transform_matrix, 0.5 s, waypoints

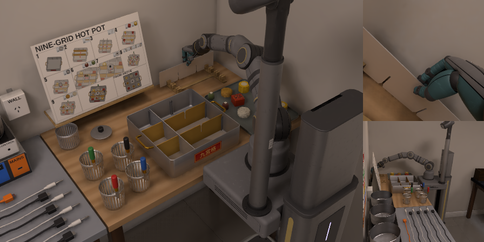R 718 -146 77, 21 0 -98, 98 -1 21, 0, tips 13 33 104, 20 43 106, 5 43 105. Base. Camera -680 834 1109, 65 -44 -62, -58 -81 -3
matrix: 0.008 0.978 0.208 0.718 1.000 -0.008 0.000 -0.146 0.001 0.208 -0.978 0.077; gripper: 0.000; thumb: 0.013 0.033 0.104; index: 0.020 0.043 0.106; middle: 0.005 0.043 0.105
base: 0.000 0.000 0.000

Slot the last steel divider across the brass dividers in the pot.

matrix: 0.008 0.978 0.209 0.719 1.000 -0.008 0.000 -0.147 0.001 0.209 -0.978 0.152; thumb: 0.014 0.046 0.099; index: 0.018 0.035 0.103; middle: 0.005 0.038 0.102
